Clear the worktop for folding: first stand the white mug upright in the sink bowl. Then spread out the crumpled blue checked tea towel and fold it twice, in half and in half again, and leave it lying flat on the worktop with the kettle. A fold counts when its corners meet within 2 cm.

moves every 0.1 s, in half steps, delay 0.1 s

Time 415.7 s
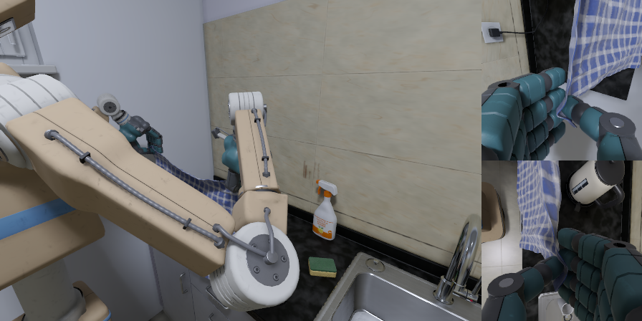C520 R502574409497590542565469569000t500489679i543506683m514506683r486506683l457506683e503558311 L395573508534582546444557440000t500512680i543494684m514494684r486494684l457494684e319576451

hold
hold
hold
hold
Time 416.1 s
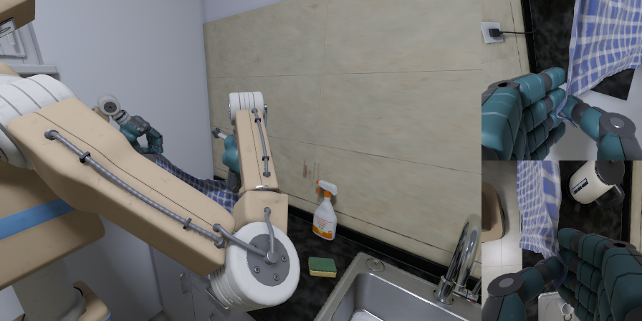C520 R502574409497590542565469569000t500489679i543506683m514506683r486506683l457506683e503558311 L395573508534582546444557440000t500512680i543494684m514494684r486494684l457494684e320576452

hold
hold
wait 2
R503496504501500498500 L501496503501500498500
R509494509502500496500 L506494510
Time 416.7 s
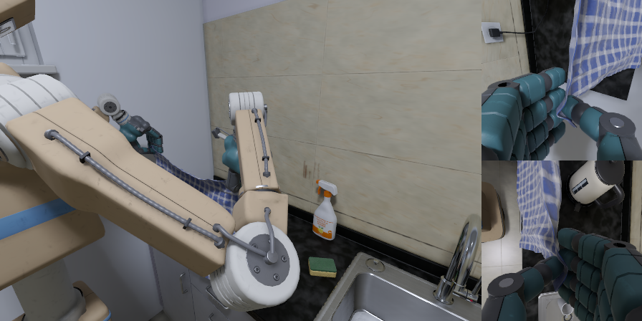C520 R502574409497590543565469569000t500489679i543506683m514506683r486506683l457506683e503559311 L395573508534582546444557440000t500512680i543494684m514494684r486494684l457494684e320576452

R513492514503500495500 L511494514501500498500
R516492517503500495500 L514494516501502498500
R514492516503500495500 L512492515501502498500
R510494512503500495500 L508494511
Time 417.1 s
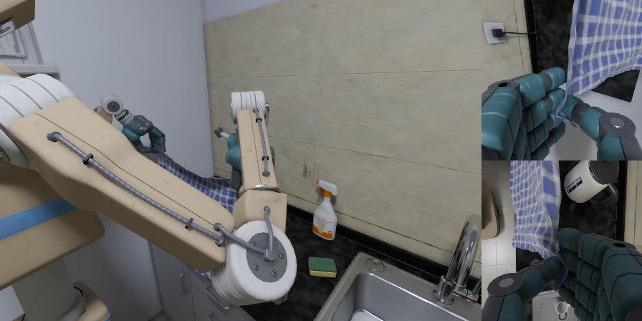C520 R505573412500590544564466569000t500489679i543506683m514506683r486506683l457506683e502560315 L398572511536581546444558441000t500512680i543494684m514494684r486494684l457494684e323576453

R504502505500502496500 L504504506499500497500
R501514503499502497500 L503514504498500499500
R502524505497502496500 L504526506496500503500
R505532507496502494500 L506532510494502504500
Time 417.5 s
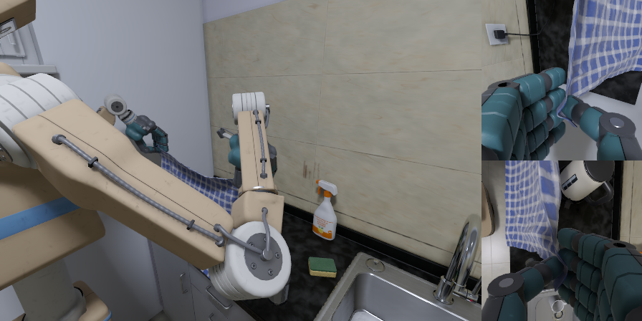C520 R507575414503590544564465568000t500489679i543506683m514506683r486506683l457505683e499565319 L400575513536582545444557440000t500512680i543494684m514494684r486494684l457494684e325577452

R509536509496504494500 L508534511494502504500
R510536512496504495500 L510536512495502502500
R512534515496502495500 L512536515495500502500
R517536520495502493500 L517538520495500502500
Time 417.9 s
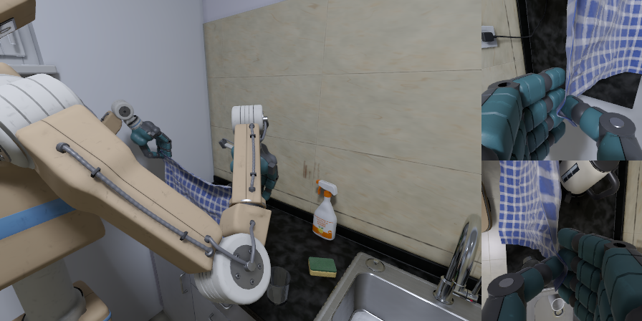C520 R510584417507591541564465568000t500489679i543506683m514506683r486506683l457506683e492573325 L402583516534585540442553438000t500512680i543494684m514494684r486494684l457494684e329579450

R519538523495504493500 L522538523495502502500
R519538523496504494500 L521538524496502503500
R519538523496502494500 L519536523496502503500
R520538522496502494500 L520536522495502502500
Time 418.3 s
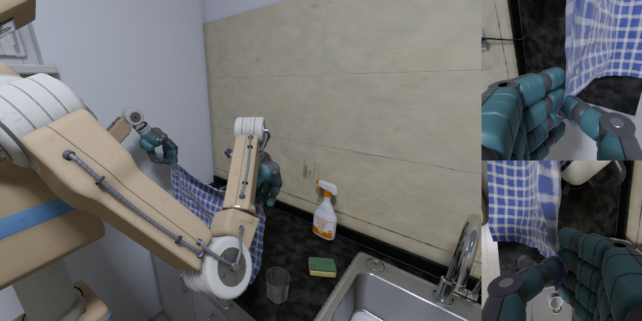C520 R515593423511592537564465568000t500489679i543506683m514506683r486506683l457506683e485579333 L407593522533587536440549436000t500512680i543494684m514494684r486494684l457494684e335579450

R519538521496502494500 L520538522496500503500
R519538521498502495500 L519540521496500503500
R519540521498502495500 L520540519496500503500
R518540518498502495500 L520538519496500503500
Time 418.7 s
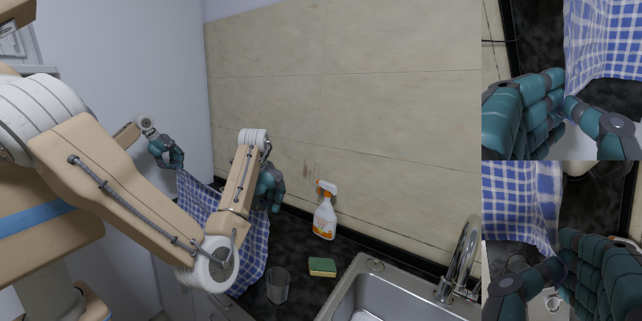C520 R519603428515593534563465569000t500489679i543506683m514506683r486506683l457506683e480582339 L412602527531590532439545435000t500511680i543494684m514494684r486494684l457494684e341578451

R518540518501504494500 L517540520498500504500
R516540517501504494500 L516540517498500504500
R512538513501502494500 L512538513
R508534511501502494500 L508536511500500500500
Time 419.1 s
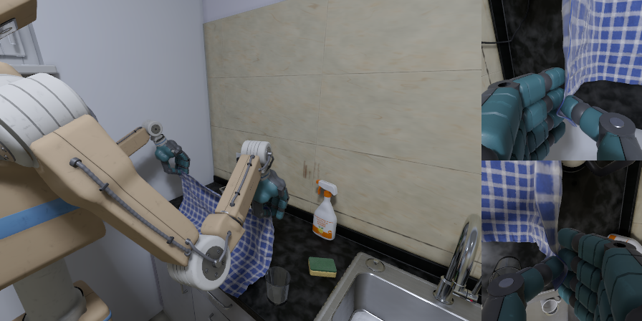C520 R523613432519592533564463568000t500489679i543506683m514506683r486506683l457506683e475584342 L417612532528591530438541434000t500511680i543494684m514494684r486494684l457494684e347576451

R507532508501502494500 L507534508
R506530505501502494500 L506534505
R503526504 L504528505
R501520503500500496500 L501520503
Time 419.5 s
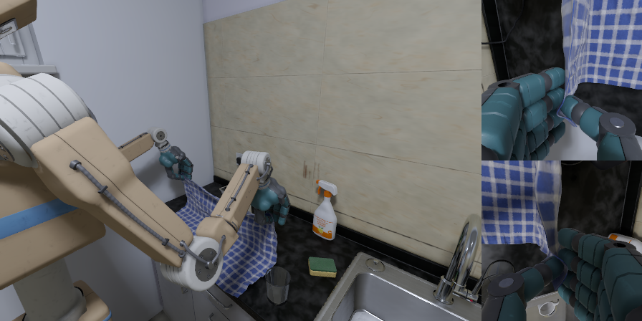C520 R525621434523592533563460567000t500489679i543506683m514506683r486506683l457506683e471586343 L419621534528591530438541433000t500511680i543494684m514494684r486494684l457494684e349577450

R500508500 L500508500
L497500496500500500500
hold
L498496499
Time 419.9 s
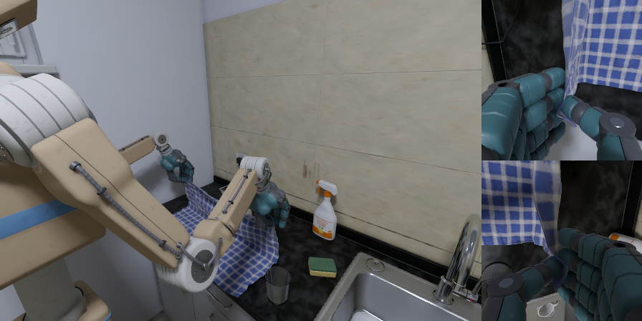C520 R526623435524591533562459567000t500489679i543506683m514506683r486506683l457506683e470586343 L419623534528591530438541433000t500511680i543494684m514494684r486494684l457494684e349577450

hold
hold
hold
hold
